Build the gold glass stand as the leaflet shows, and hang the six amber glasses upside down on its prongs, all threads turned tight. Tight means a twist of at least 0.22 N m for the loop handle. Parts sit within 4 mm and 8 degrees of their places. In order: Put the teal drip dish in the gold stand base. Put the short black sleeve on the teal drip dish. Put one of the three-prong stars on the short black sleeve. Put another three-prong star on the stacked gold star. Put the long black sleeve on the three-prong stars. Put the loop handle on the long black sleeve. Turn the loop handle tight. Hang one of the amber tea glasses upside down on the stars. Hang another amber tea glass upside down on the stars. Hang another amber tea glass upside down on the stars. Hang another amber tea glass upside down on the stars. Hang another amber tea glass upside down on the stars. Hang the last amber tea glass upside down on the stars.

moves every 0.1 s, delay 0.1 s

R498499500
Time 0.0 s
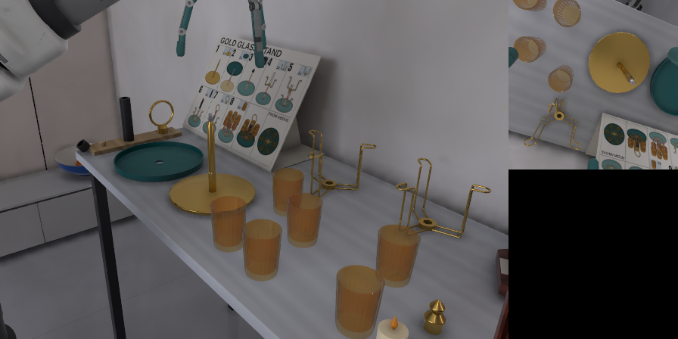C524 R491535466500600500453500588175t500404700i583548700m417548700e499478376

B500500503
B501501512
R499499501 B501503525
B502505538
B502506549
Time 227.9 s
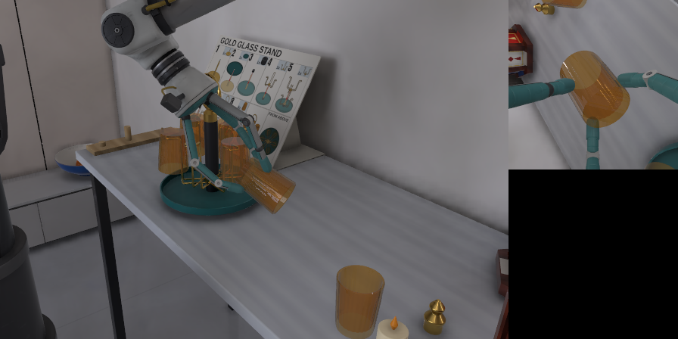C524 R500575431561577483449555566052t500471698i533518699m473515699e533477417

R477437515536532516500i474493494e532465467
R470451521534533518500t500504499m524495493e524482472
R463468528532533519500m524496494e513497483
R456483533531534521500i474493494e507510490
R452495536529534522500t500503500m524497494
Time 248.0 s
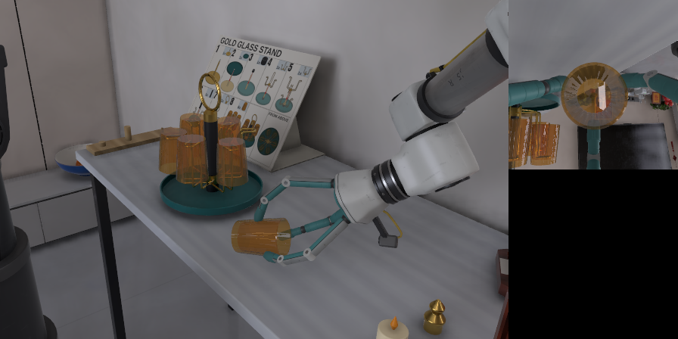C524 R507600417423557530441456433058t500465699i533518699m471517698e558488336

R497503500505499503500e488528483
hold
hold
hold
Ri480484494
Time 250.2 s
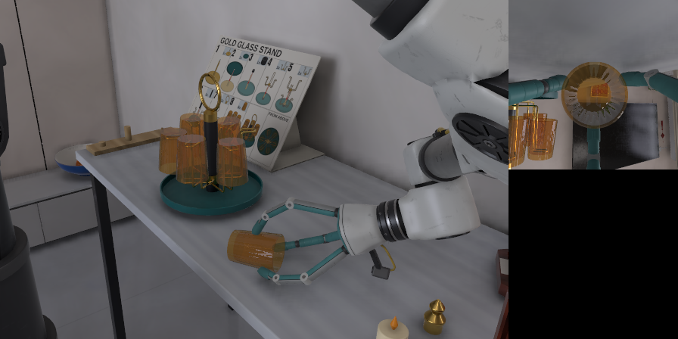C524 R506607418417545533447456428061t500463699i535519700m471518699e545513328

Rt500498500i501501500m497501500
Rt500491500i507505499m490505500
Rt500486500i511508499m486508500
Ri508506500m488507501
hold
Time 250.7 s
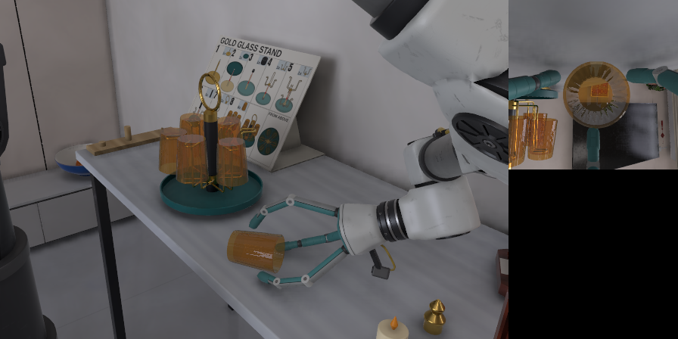C524 R506607418417545533447456428087t500450699i544525699m458524699e545513328

hold
Rt500499501
hold
hold
hold
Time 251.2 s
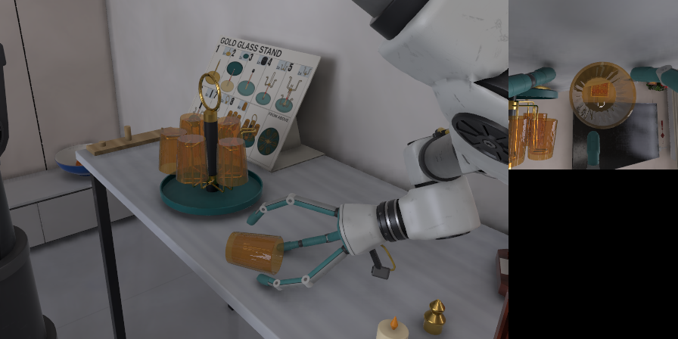C524 R506607418417545533447456428093t500446700i546526699m454526700e545513328

hold
R499495499
R500486499
R502472499499501499500
R502458498497502497500
R499453499492504491500
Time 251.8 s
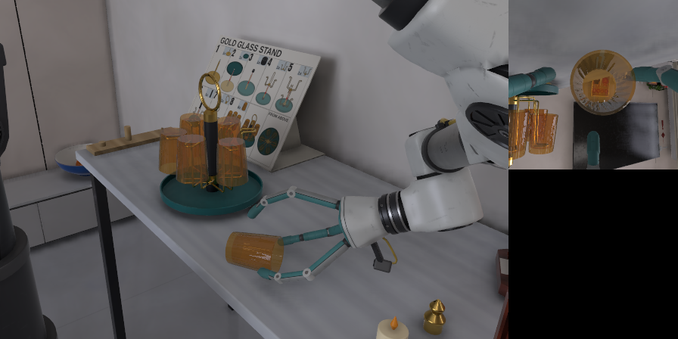C524 R507603418417546533447456428093t500446700i546526699m454526700e546511327

R493459501484507483500
R486468503478510477500
R481476505476512474500
R479480507477513474500
R478483507478514473500
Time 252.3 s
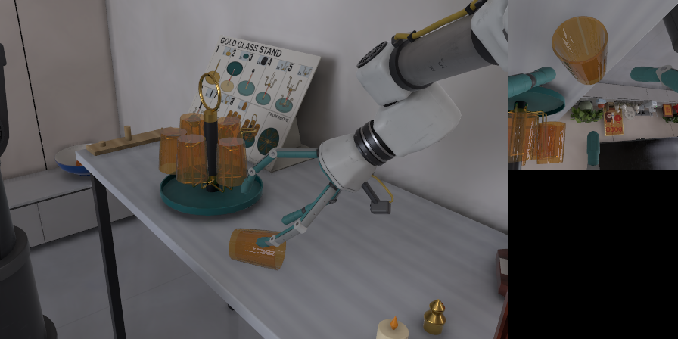C524 R505591418436572526428456446093t500446700i546526699m454526700e555489322

R478487509478516471500
R478490510479518468500
R477493512480521464500
R477495512481523460500
R477497512483524458500
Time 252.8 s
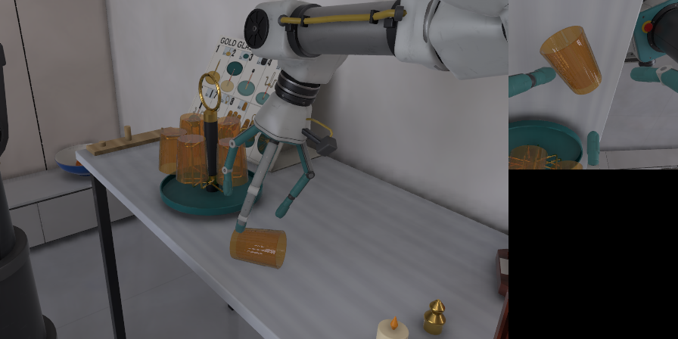C524 R498589419476597508406478475093t500446700i546526699m454526700e553499329

R477500512485524459500
R481502510489520464500e456554576
R483505507492516469500e470528569
R486507505494512474500e489497572
R487510504495511475500e499473584
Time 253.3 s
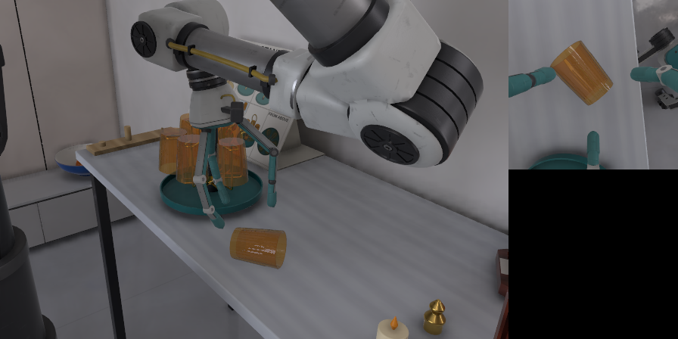C524 R493590422525596490403525503093t500446700i546526699m454526700e536526359

R488512504496512474500e496457599
R489515503496513471500e482452607
R489516503497514469500e463456605
R490517503497514467500e445465597
R491515504499513468500e437475580
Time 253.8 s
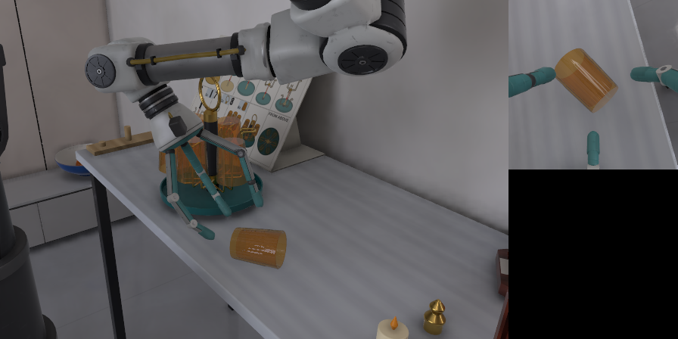C524 R490595423556580478421560515093t500446700i546526699m454526700e531514397

R492511503499510474500e443485557
R494507502500507482500e458492535
R496503501500504490500e476496518
hold
R499500499
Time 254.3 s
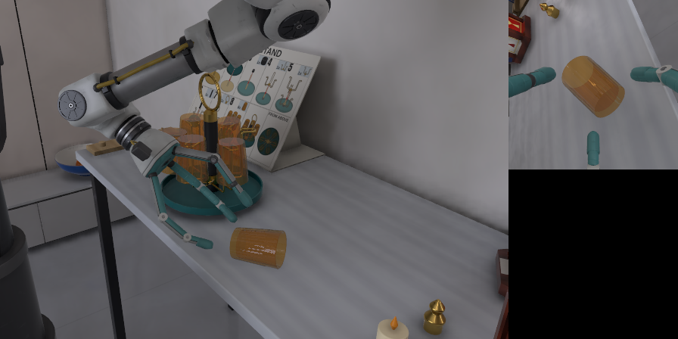C524 R489598424575559469445581522093t500446700i546526699m454526700e510507421

hold
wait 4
R498500499
hold
hold
hold
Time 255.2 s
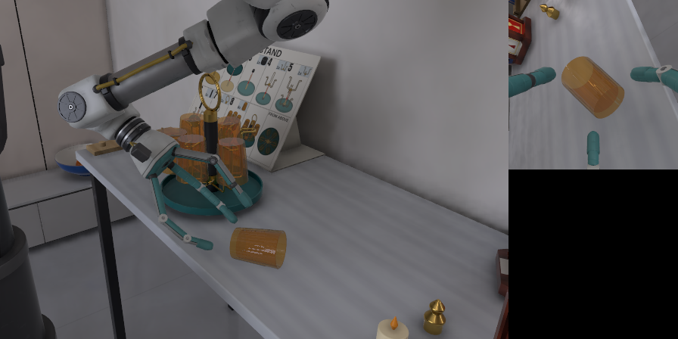C524 R489598424575559469446581522093t500446700i546526699m454526700e509507421

R504503501500498500500t500501500i498499500m501499500e499493505
R508507502500497500500t500505500i496498500m504498500e498489508
R512511501500496500500i496498500e500490506
R514513500t500505500i496498500m504498500e502495502
R514514497t500501500i499499500m501499500
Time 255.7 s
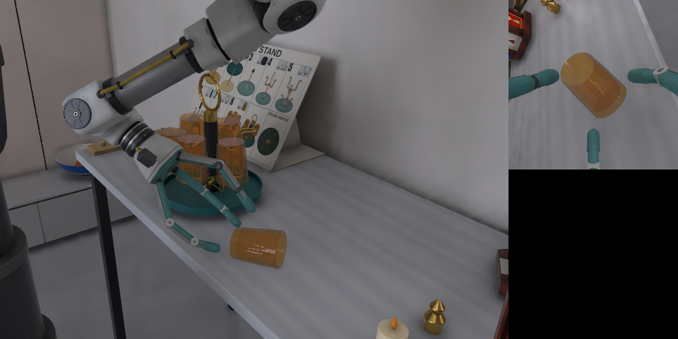C524 R492601425576559472445581520085t500451700i542524699m458525700e509505423

R513514496t500511498i486492498m514492498
R511513495t500502500i498499500m502499500
R509511496t500511499i487493499m512493498
R506507497t500497501i505503501m495503501
hold
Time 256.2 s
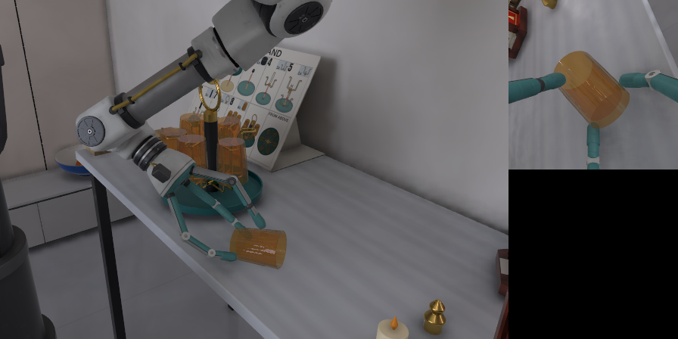C524 R497606423576559472445581520062t500461699i532519699m468519699e510506422

Ri508504501m493504501
Rt500498500i503502500m498501500
hold
Ri499500500
hold
hold
R500498500
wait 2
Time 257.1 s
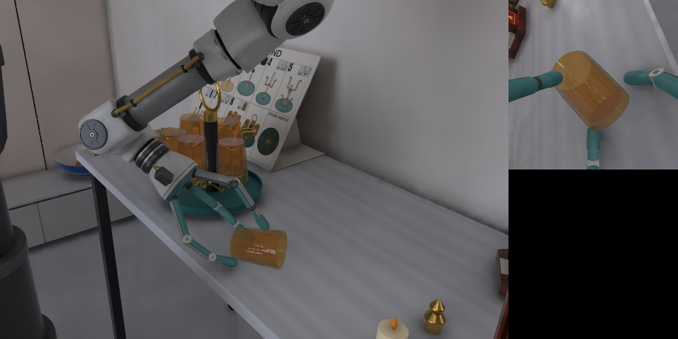C524 R498607423576559472445581520077t500455700i539522700m461522700e511506421

R499499500
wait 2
Rt500505500i496497500m504497500
hold
Rt500505500i496497500m505498500
Rt500505500i495498500m505498500
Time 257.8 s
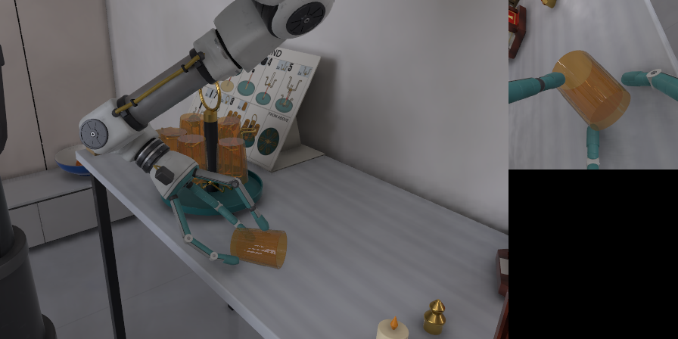C524 R498607423576559472445581520069t500459700i536520700m464520700e511506421

Rt500505500i495498500m505498500
Rt500506500i495497500m505497500
Rt500500499i500499500m501499500
Rt500507498i492495498m508495498
Rt500513497i483490496m516490496
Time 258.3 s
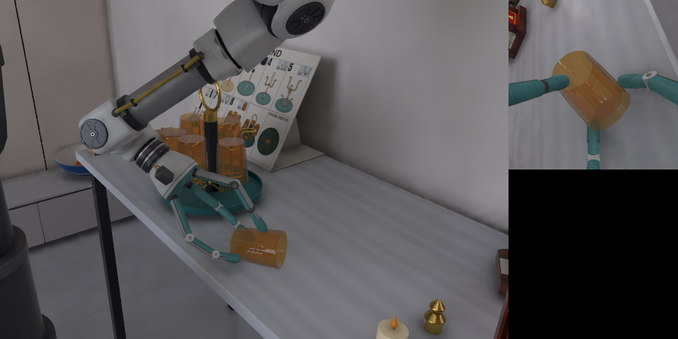C524 R498607423576559472445581520061t500463700i532519700m469518700e511506421

Rt500518496i477487493m523487493
Rt500516497
Ri478488494
Rm522489494
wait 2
R499490499
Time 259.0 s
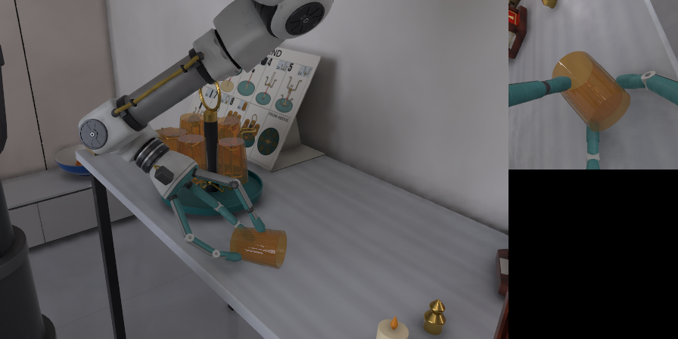C524 R498607423576559472445581520056t500466698i531517699m470517699e510506421

R499479500500499501500i477490494m523489494
R500461503497497504500e519471505
R501446508493494509500t500509498i475491493m524489493e524447512
R502430515487489517500t500505499i475491493m525489493e534428510
R503422521482485524500i475493494m525490493e543420500
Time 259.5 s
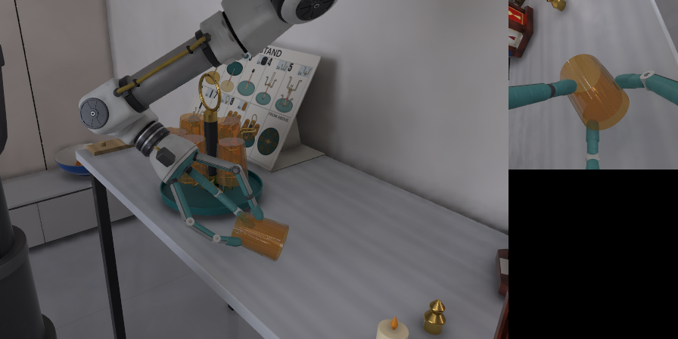C524 R498595425573562473439578514051t500473698i530516699m470516699e517493424

R503418524479481529500i476494494m525492493e549420487
R504417526479479532500t500506499i475494494m525493494
R504419530479476533500i475494494
R505424536481474534500i476495494m525494494
R506438547483471535500t500505499
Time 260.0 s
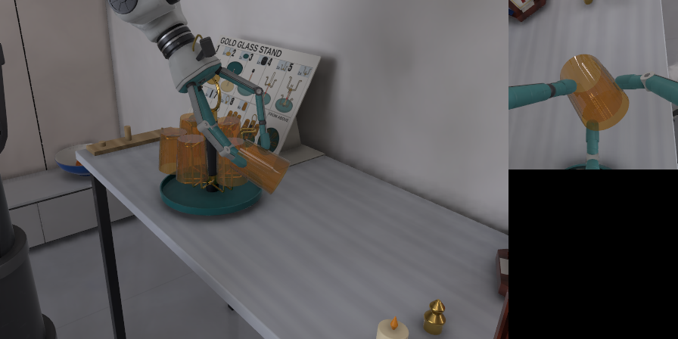C524 R499568434553579471416550481051t500473698i530517699m470517699e533468418

R507454559485470536500t500504499
R509472570487468537500i476495494m526494493
R509486578489468537500e497503504
R510496582492467538500t500503499i475496494
R509503581494468537500
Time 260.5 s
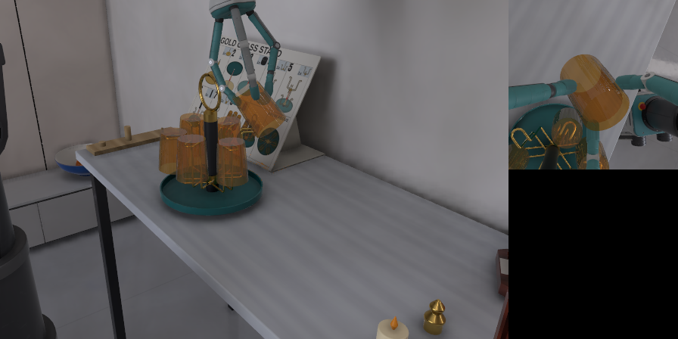C524 R500551457521592468420498440051t500473698i530517699m470517699e540458412

R506509574497470534500t500502500
R501515563499474530500i475496494m527495493
R493517541501482520500e470521525
R486516520501490511500
R487511505t500502500
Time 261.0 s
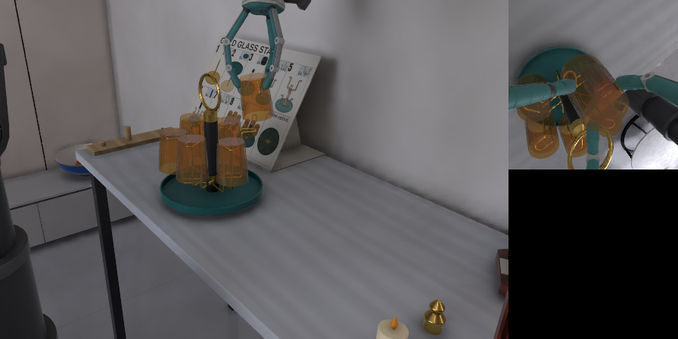C524 R500556486490593465459464416052t500472698i530517699m470517699e527468424

hold
hold
hold
hold
hold
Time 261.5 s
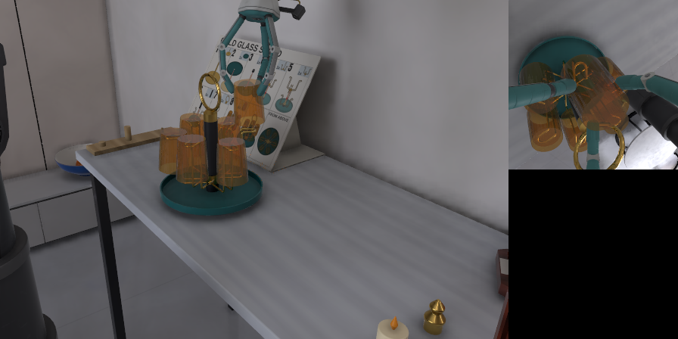C524 R498558487489593466461464415052t500472698i530517699m470517699e526469424

hold
hold
R498498499
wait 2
R498505499499500501500
R499513500497500502500
R499523499496500502500
R499528500497500502500
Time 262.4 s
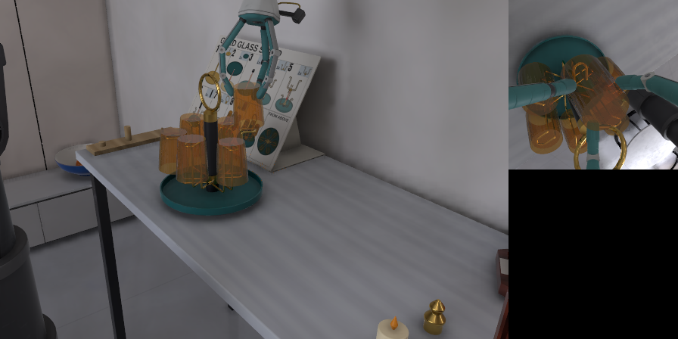C524 R498561487488592464462462416052t500472698i530517699m470517699e525471425

R498531499
R499531499
R499528499e489515505
R498525499
R499521499
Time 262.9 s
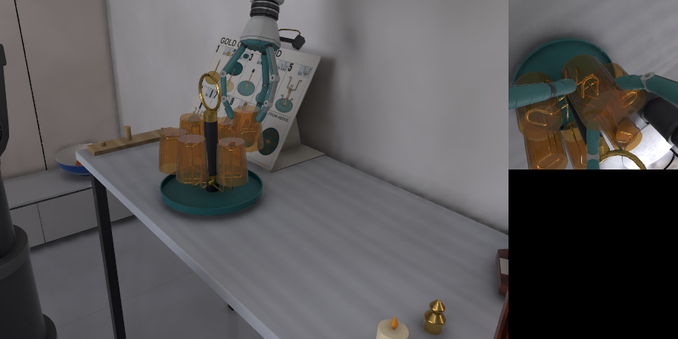C524 R497573487486591462462460417052t500472698i530517699m470517699e521478427

R498518499
R499514499
R498510500
R499506499t500501500
hold
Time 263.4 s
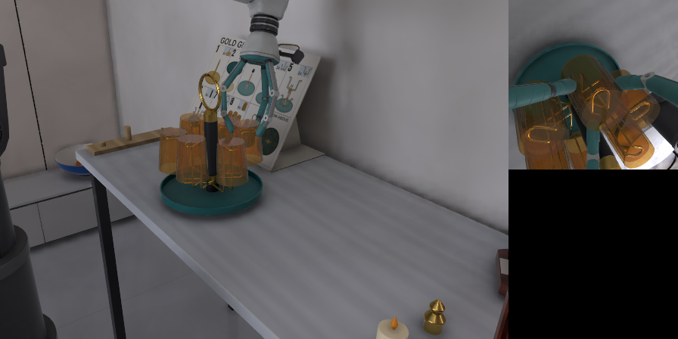C524 R497580487486592462462460417052t500472698i530517699m470517699e518482427

R499500499
hold
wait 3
Ri478493495m524493494
Rt500501500i489498498m513498498
Rt500499500i500501500m500501500
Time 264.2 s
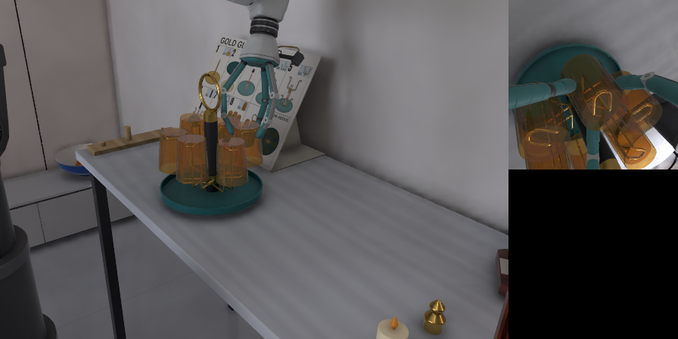C524 R497581487486592462462460417052t500472698i530516699m470517699e518483428

Ri500501500m499501500
Rt500498500i501501500m499501500
Rt500497500i501502500m499501500
Rt500496500i502502500m498502500
Rt500491501i505504500m495503500
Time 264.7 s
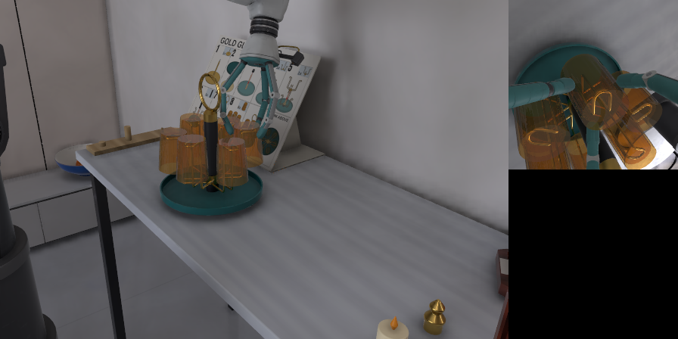C524 R497581487486592462462460417057t500469698i532518699m467518700e518483428

Rt500492501i504503500m496502500
Rt500494501i502501501m499501500
hold
Ri499499500
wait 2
R499494499
R499488500
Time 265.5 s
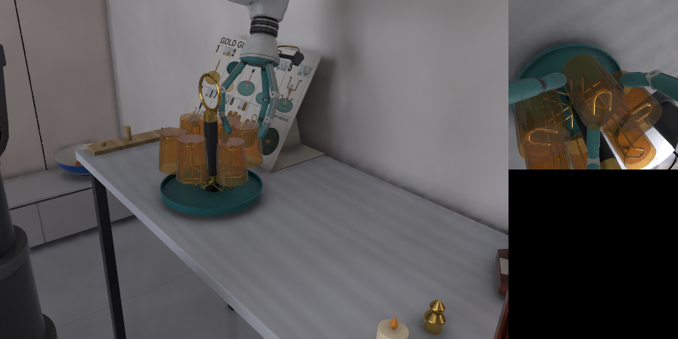C524 R497581487486592462462460417069t500459700i535520699m464521700e518483428

R499481500
R499476501
R499466501
R499455502502500499500t500499500e513474496
R498441499507500497500e528463486
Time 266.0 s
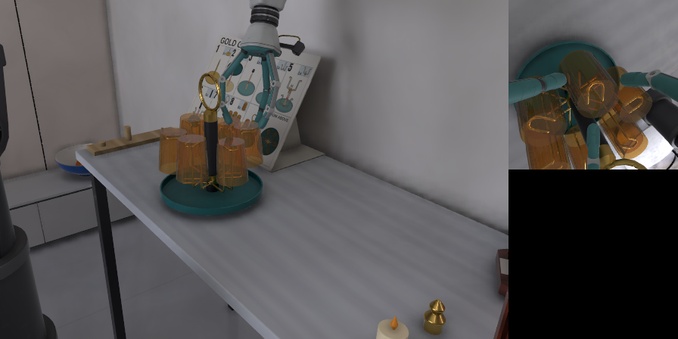C524 R497572488486592462462460416069t500459700i535520699m464521700e521477427

R497431494513500495500e541455475
R494424489518500494500e548452464
R492423485521500493500e546454461
R490428484521500493500e538459462
R489436485519500494500e529466467
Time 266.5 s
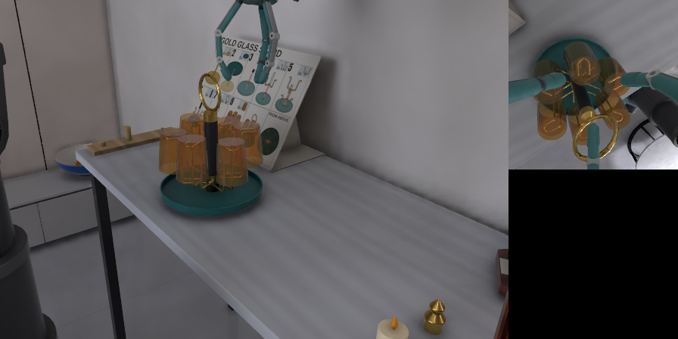C524 R497548487493598479460478411069t500459700i535520699m464521700e535462417

R491450489514500495500
R493464492510500497500
R496479496
hold
hold
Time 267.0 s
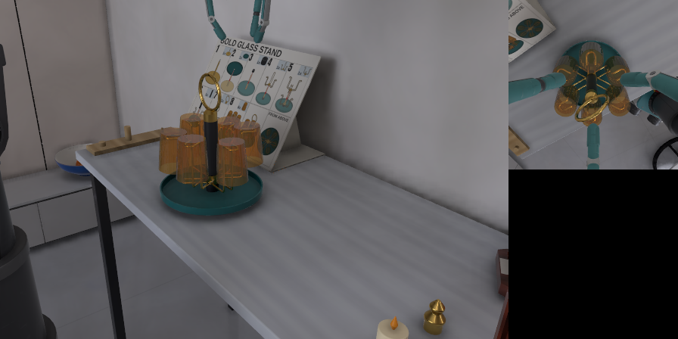C524 R495529484500600500459500409069t500459700i535520699m464521700e543452406

hold
hold
R496505493501503501500t500501500m501499500
R493514486502508503500
R489528475504515506500
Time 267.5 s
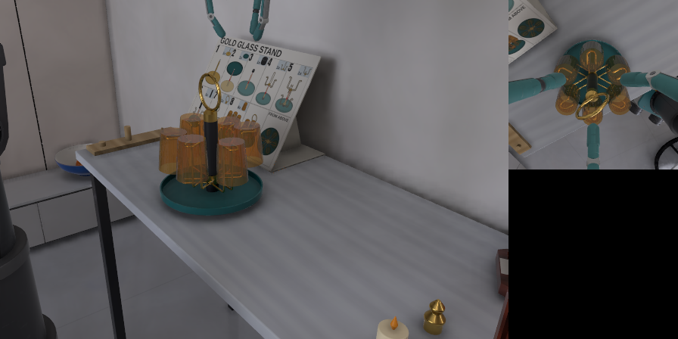C524 R494529483499600500458500409069t500459700i535520699m465520700e544452406

R485539465506521509500
R482550456506527512500
R480555450507531514500e528536448
R479557449506532515500
R478555450505531515500
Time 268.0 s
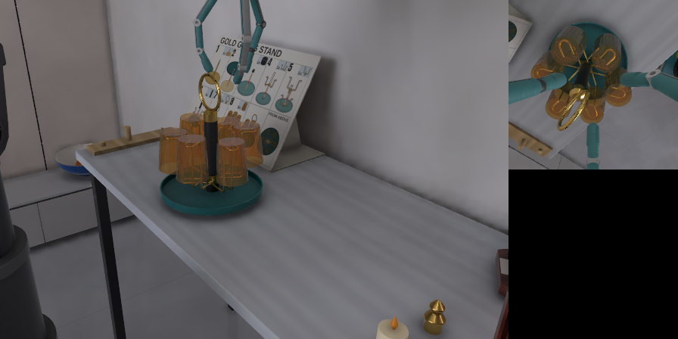C524 R488547469488599510431499428068t500459700i535520699m465520700e552462393

R479551454504528515500
R481547458503526514500
R483543463502522513500
R485540467502519512500
R488537476501514509500
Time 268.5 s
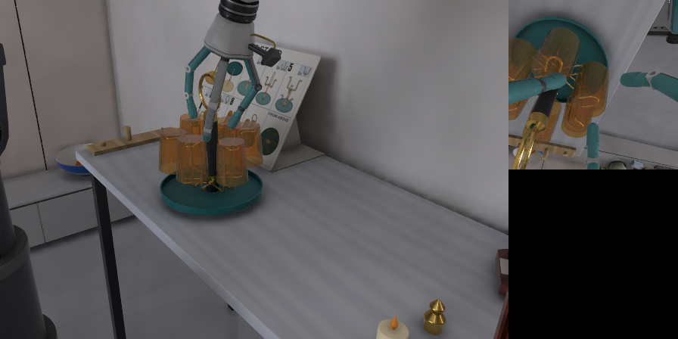C524 R480567453475594522411486457068t500459700i535520699m465520700e558477373

R492534485
R496529493500504503500
R498525498
R499516499
hold
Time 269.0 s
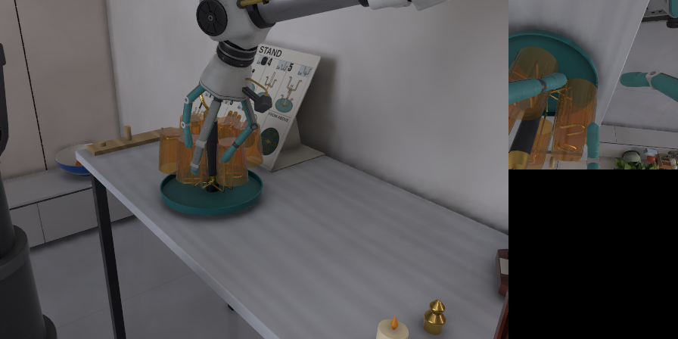C524 R477580448471592526408480466068t500459700i535520699m465520700e558487366

hold
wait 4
R499499501
hold
hold
hold
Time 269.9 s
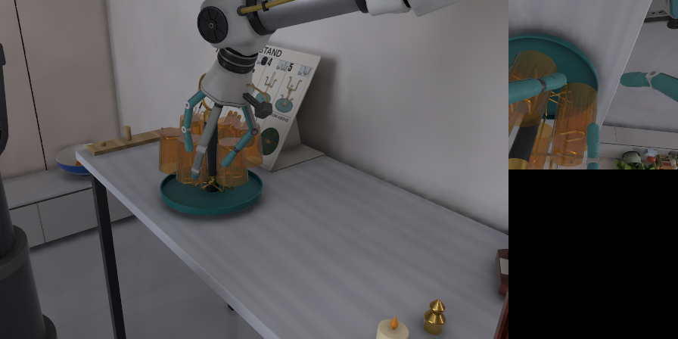C524 R477581449471592526408480466068t500459700i535520699m465520700e558487366

hold
R498499501
R498499502501501499500
R498499503
R497499503
R498498500
R499498496
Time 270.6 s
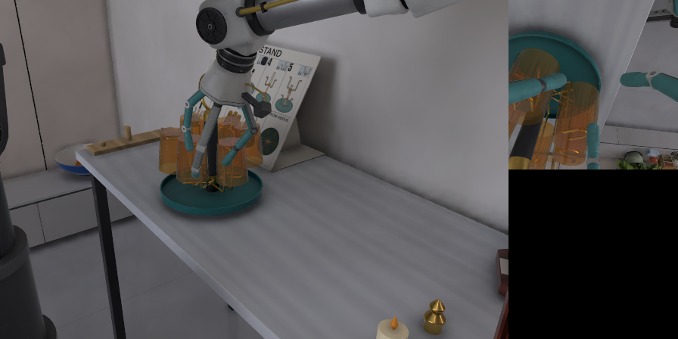C524 R477581450472592527408481467068t500459700i535520699m465520700e557487367

R500497495
hold
hold
hold
hold
R498491499
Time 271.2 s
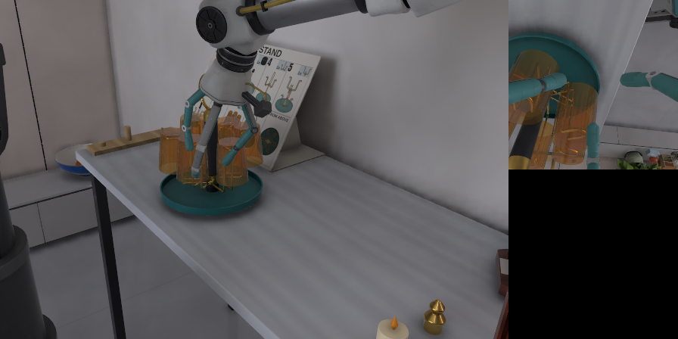C524 R478580449472592527407481467068t500459700i535520699m465520700e558487366

R499482499500499500500
R500470503499497499500e506480501
R502461508499494497500e505474508
R507452522498487493500
R513445535497480488500
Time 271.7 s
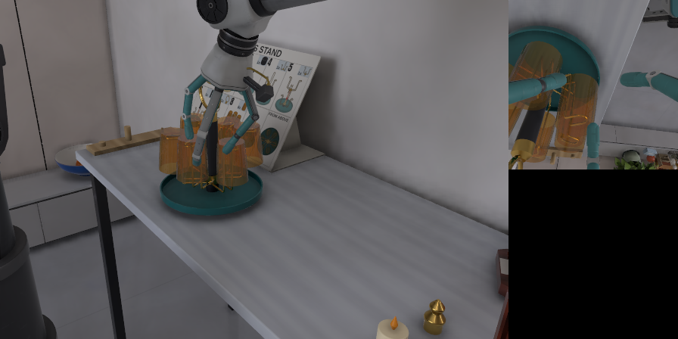C524 R478573449472592526408482465068t500459700i535520699m465520700e559483367

R518440546496473484500
R519437551495469482500
R519435551494467482500
R519435551494467483500
R517439548493469485500
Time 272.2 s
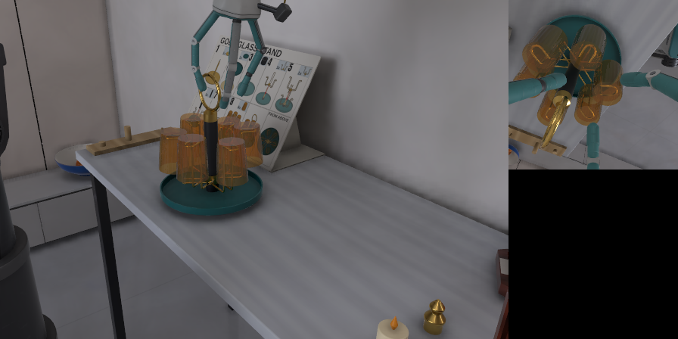C524 R487548468486598512426497432068t500459700i535520699m465520700e553463391

R516445543493472487500e473462544
R512456534494478490500
R509468524496484493500
R505481513498491496500
R502490506
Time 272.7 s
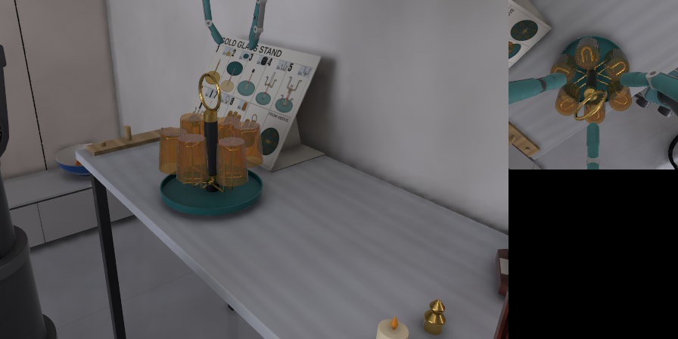C524 R494531481498600501451500413068t500459700i535520699m465520700e545452404

hold
hold
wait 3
R498500499
hold
hold
